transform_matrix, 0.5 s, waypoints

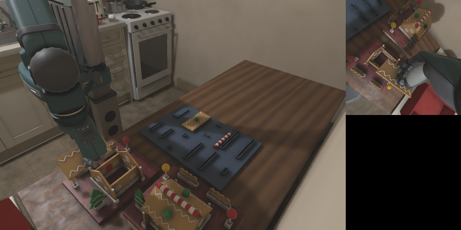R 177 529 1054, 4 -57 -82, -4 82 -57, 10, tips 15 33 124, 24 58 125, 6 59 125. Base. Camera 298 938 1456, -57 -55 -61, -69 72 0
matrix: -0.998 -0.040 0.040 0.177 -0.056 0.818 -0.573 0.529 -0.009 -0.574 -0.819 1.054; gripper: 0.010; thumb: 0.015 0.033 0.124; index: 0.024 0.058 0.125; middle: 0.006 0.059 0.125
base: 0.000 0.000 0.000

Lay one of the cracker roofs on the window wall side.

matrix: -0.999 -0.037 0.032 0.111 -0.048 0.824 -0.565 0.558 -0.005 -0.565 -0.825 1.001; gripper: 0.000; thumb: 0.015 0.043 0.121; index: 0.022 0.052 0.123; middle: 0.006 0.055 0.123
